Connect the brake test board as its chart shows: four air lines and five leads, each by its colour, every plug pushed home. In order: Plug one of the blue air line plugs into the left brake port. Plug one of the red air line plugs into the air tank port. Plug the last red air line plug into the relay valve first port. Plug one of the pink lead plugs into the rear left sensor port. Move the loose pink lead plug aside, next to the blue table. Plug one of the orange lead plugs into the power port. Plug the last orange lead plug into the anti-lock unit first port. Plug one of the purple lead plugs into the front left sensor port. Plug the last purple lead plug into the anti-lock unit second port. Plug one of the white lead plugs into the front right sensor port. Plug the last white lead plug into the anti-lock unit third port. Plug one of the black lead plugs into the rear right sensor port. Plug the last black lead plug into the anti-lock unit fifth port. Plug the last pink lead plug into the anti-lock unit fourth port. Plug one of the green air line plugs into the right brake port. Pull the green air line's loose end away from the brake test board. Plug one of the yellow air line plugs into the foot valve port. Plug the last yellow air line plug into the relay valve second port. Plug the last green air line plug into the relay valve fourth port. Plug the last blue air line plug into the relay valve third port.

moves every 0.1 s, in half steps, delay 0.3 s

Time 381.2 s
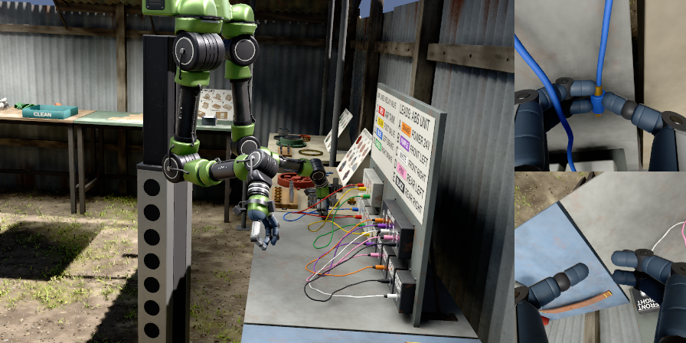C513 R513639611524596489542500591024t500479629i512520631m488520630e443601689 L585685830517598494537500593006t500510627i512488630m488486631e493602788

hold
hold
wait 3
L498500499t500487491i500511493m500513492
Lt500501499i500499499m500501498
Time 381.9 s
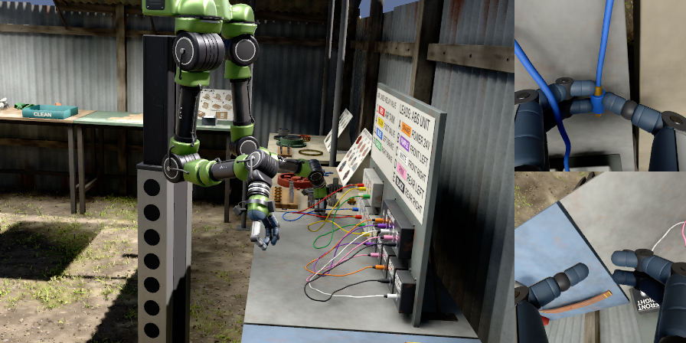C513 R513639611524596489542500591024t500479629i512520631m488520630e443601689 L583686831517598494535499594006t500510627i512488630m488486631e492602788

Lt500518503i500485501m500486500
Lt500523504i500481502m500481501
Lt500522504i500479502m500481502
Lt500511501i500483501m500490501
Lt500504500i500487500m500497500
Li500491501
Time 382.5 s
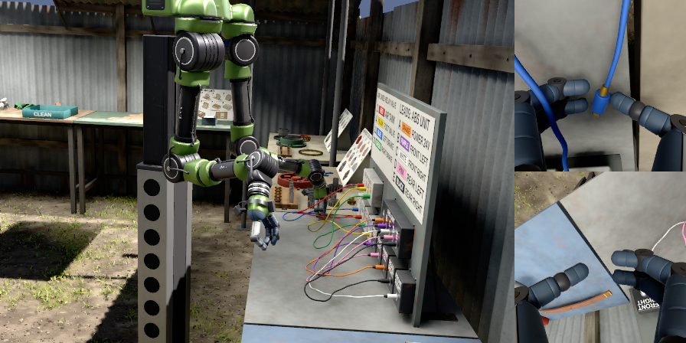C513 R514639611524596489542500591024t500479629i512520631m488520630e443601689 L583686831517598494535499594029t500523629i512478631m488476631e492602788

L496492500
L496478500
L495466492500498500500i500499501
L498462480498496499500i500505500
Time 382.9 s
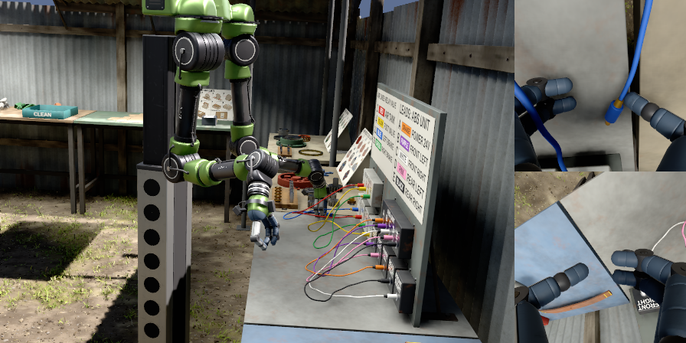C513 R514639611524596489542500591024t500479629i512520631m488520630e443601689 L583686831517598494535500594052t500534631i512463631m488467632e492602788

L496468465500492500500i500507500
L497476451500490500500
L496472453500490500500
L496456465500490500500
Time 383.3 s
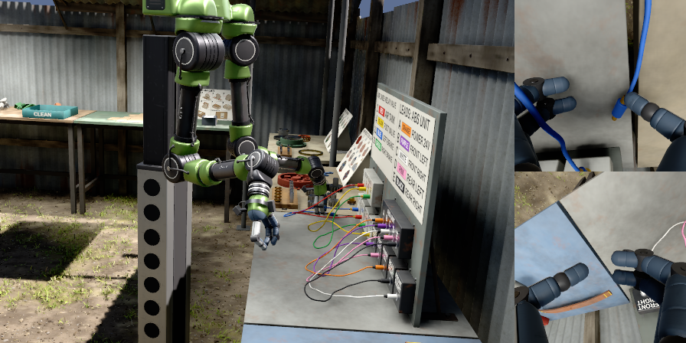C513 R514639611524596489542500591024t500479629i512520631m488520630e443601689 L583682830517598494534500594054t500534631i512461632m488467632e490603787

L497442479498492499500
L497436489498492499500
L498448496
L498468499
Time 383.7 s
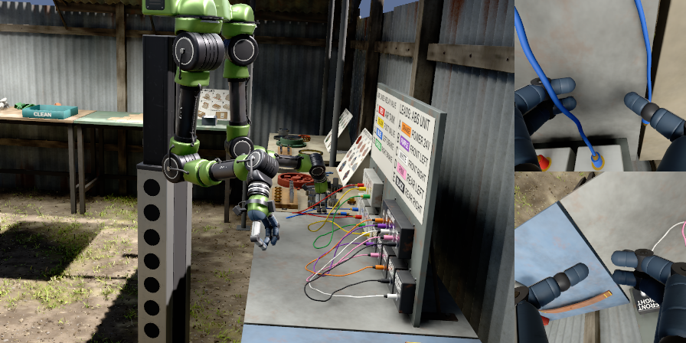C513 R514639611524596489542500591024t500479629i512520631m488520630e443601689 L583677823517598495529499596051t500534631i512466632m488467632e487603785

hold
hold
hold
hold
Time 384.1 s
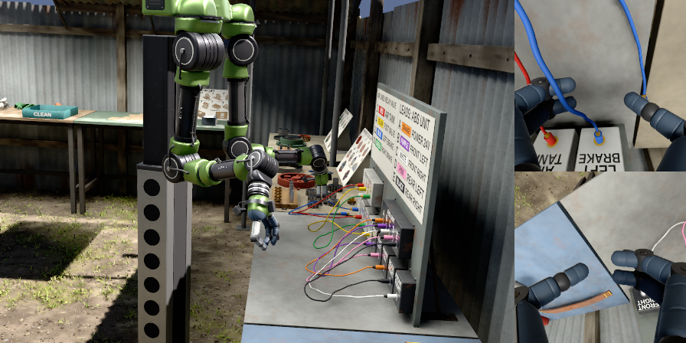C513 R513639611524596489542500591024t500479629i512520631m488520630e443601689 L583668821518598495525500597051t500534631i512466632m488467632e485603785

hold
hold
Lt500507510i500493510m500492511
Lt500516515i500489514m500485517
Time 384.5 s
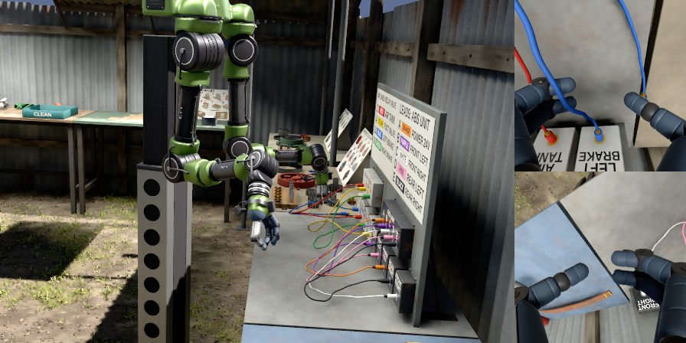C513 R514639611524596489542500591024t500479629i512520631m488520630e443601689 L583667821518598495525500597051t500534631i512466632m488467632e486603785

Lt500521513i500483512m500480513
Lt500515506i500487506m500485505
Li500490502m500493500
hold
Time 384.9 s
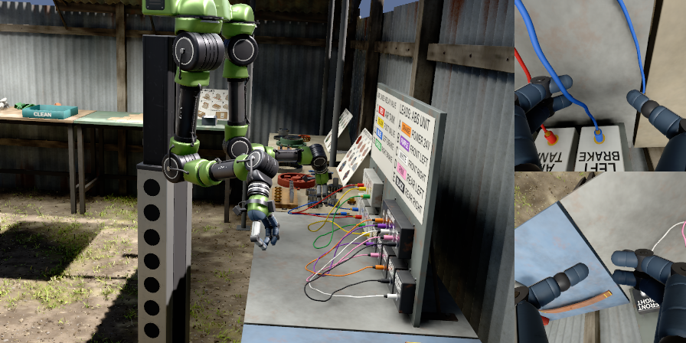C513 R513639611524596489542500591024t500479629i512520631m488520630e443601689 L583667821518598495525500597066t500542639i512459641m488458642e486603785

hold
hold
hold
hold
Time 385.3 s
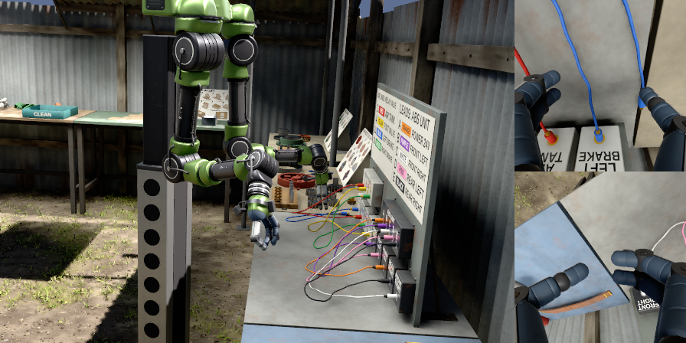C513 R514639611524596489542500591024t500479629i512520631m488520630e443601689 L583667821518598495525500597095t500556646i512445647m488445647e486603785

L508500510501496503500t500493500i500507500m500507500
L522500518501492503500t500488499i500512499m500512499
L531498526502490504500t500488498i500512498m500512498
L536498529502490504500t500488491i500512491m500512491
L536498529501490506500t500486485i500514485m500514485
L536500529500490504500t500488487i500512487m500512487
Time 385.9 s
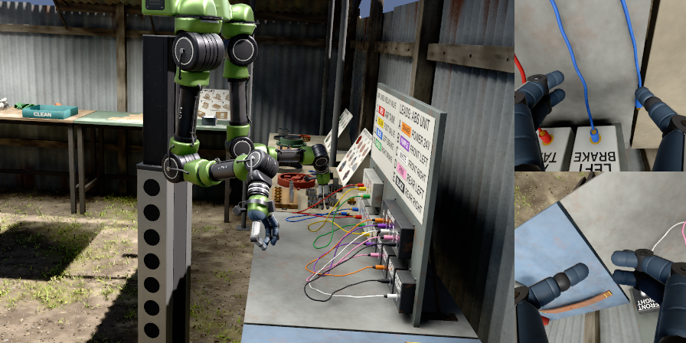C513 R513639611524596489542500591024t500479629i512520631m488520630e443601689 L585668823516599496523500597078t500548645i512453646m488453646e488603785

L536498529500490504500t500489492i500510492m500510492
L534498528501490503500t500490497i500510497m500510497
L536498529502488504500t500493499i500506499m500506499
L537500528502488504500t500494500i500505500m500505500
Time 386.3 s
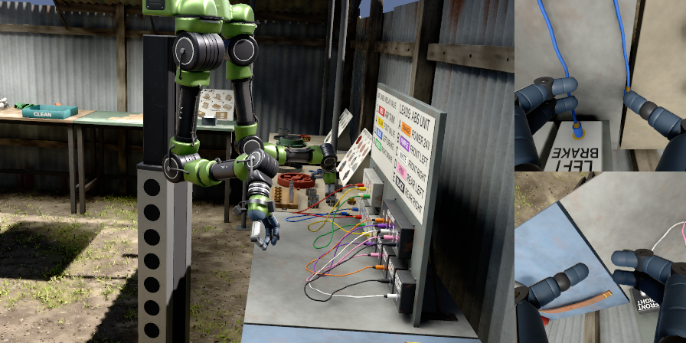C513 R514639611524596489542500591024t500479629i512520631m488520630e443601689 L591668828514599497517500599046t500532631i512469632m488469632e497602788

L537500528501490506500t500499500i500501500m500501500
L534500528500490504500t500494498i500504499m500504499
L531502526500490504500t500498500i500503500m500503500
L527508524501492503500t500495498i500504499m500504499
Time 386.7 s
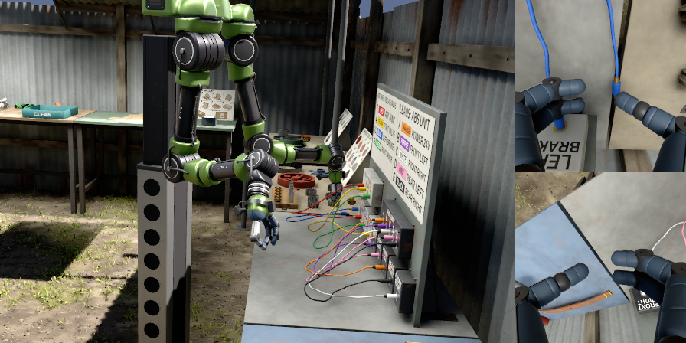C513 R513639611524596489542500591024t500479629i512520631m488520630e443601689 L598668833511599499510500599030t500524630i512477631m488477631e506600791

L522514518t500500501i500501501m500501501
L515518514
L508520510500498500500
L506522506t500501500
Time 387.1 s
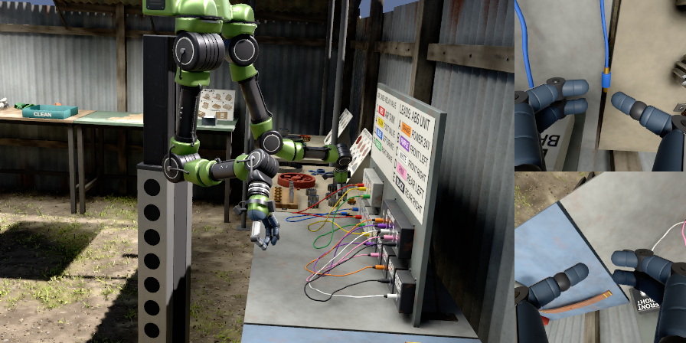C513 R514639612524596489542500591024t500479629i512520631m488520630e443601689 L604669837509600499505500600022t500520629i512480630m488480630e516597794

L502522504
L502520504
L502520504
L501518503
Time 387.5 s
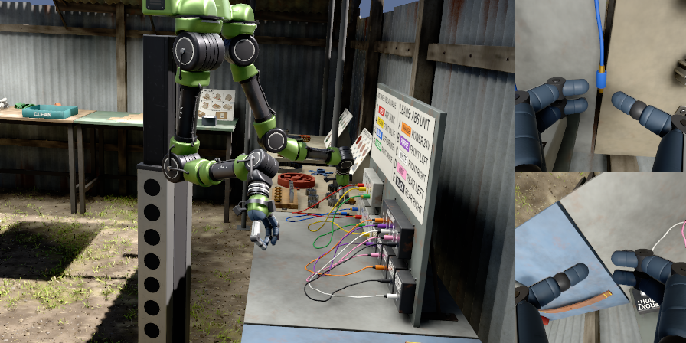C513 R514639612524596489542500591024t500479629i512520631m488520630e443601689 L605673839509600500504500600024t500521629i512480631m488480631e520595796

hold
L500504500
hold
hold
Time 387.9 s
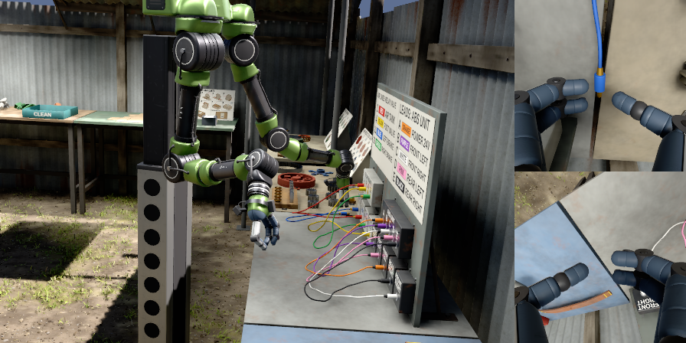C513 R514639612524596489542500591024t500479629i512520631m488520630e443601689 L606677840509600500504500600024t500521629i512480631m488480631e522594797

hold
L498518499
L498538499501500503500
L498554499
L498554499
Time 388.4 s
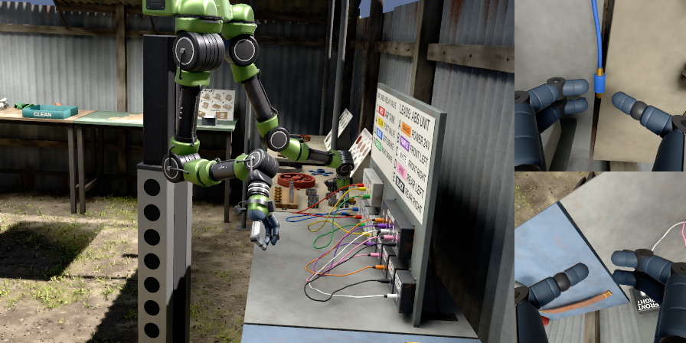C513 R514639612524596489542500591024t500479629i512520631m488520630e443601689 L606677840509600500504500600024t500521629i512480631m488480631e523594797

L498536499
L498518499
hold
hold
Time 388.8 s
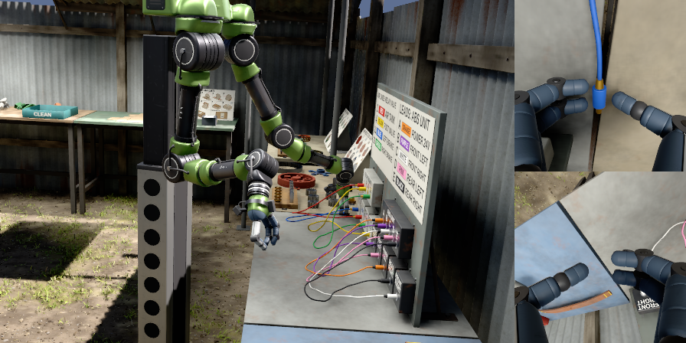C513 R514639612524596489542500591024t500479629i512520631m488520630e443601689 L606686840507600500504500600024t500521629i512480631m488480631e527591798

hold
Lt500500501
Lt500496501i500505500m500506500
hold
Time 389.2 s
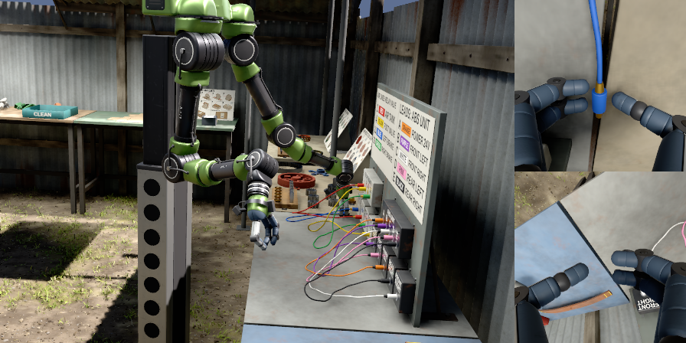C513 R513639611524596489542500591024t500479629i512520631m488520630e443601689 L607687840508600500504500600024t500521629i512480631m488480631e529590799

Lt500495501i500505500
Lt500495500i500505500m500506499
Lt500495500i500505500m500501499
Lt500495500i500505500
Lt500494496i500505497m500506497
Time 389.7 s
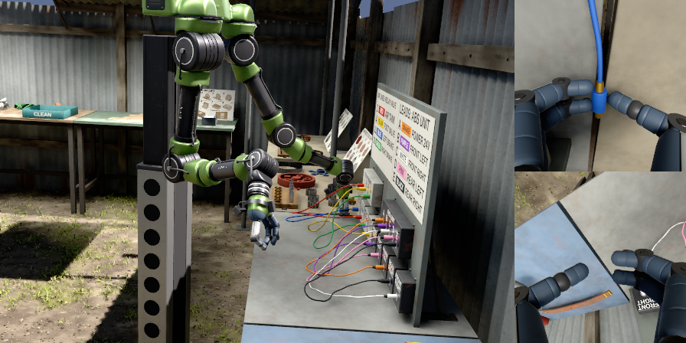C513 R513639612524596489542500591024t500479629i512520631m488520630e443601689 L607687840508600500504499600015t500516629i512485631m488485631e529590799

Lt500488491i500510494m500512494
Lt500483486i500514490m500516491
Lt500484488i500513492
L496488500t500485490i500514492m500515492
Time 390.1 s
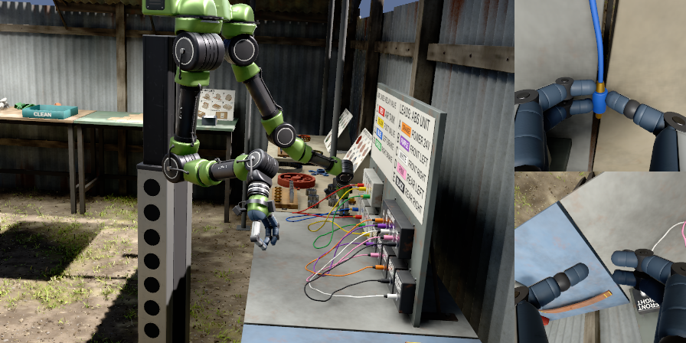C513 R513639611524596489542500591024t500479629i512520631m488520630e443601689 L607687840508600500504500600009t500513629i512488631m488487630e529590799

L494468499t500486492
L489450498
L480440495
L472440492
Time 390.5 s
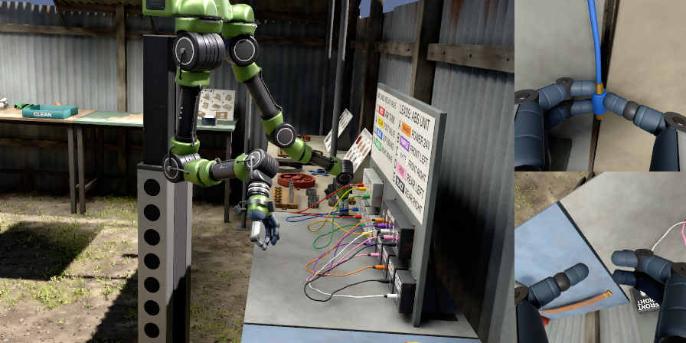C513 R514639612524596489542500591024t500479629i512520631m488520630e443601689 L606686840507600500504500600007t500511626i512488630m488487630e529590799

L469446490
L473458490
Li500515490
hold
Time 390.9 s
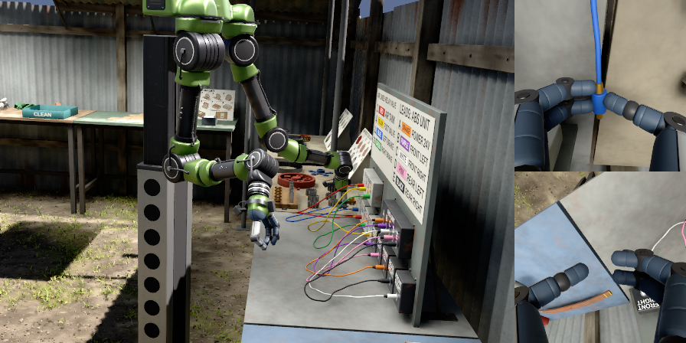C513 R513639612524596489542500591024t500479629i512520631m488520630e443601689 L603677839508600500504500600007t500511626i512488630m488487630e521595796

hold
hold
L497498501
L494494499501500498500
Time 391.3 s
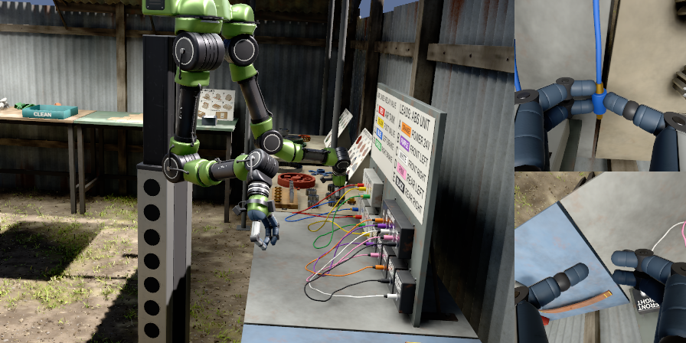C513 R513639611524596489542500591024t500479629i512520631m488520630e443601689 L601673838508600500504500600007t500511626i512488630m488487630e516597795

L482474491503498492500
L468452480504496486500
L450420462506494478500
L436398448508492476500t500487493m500516491
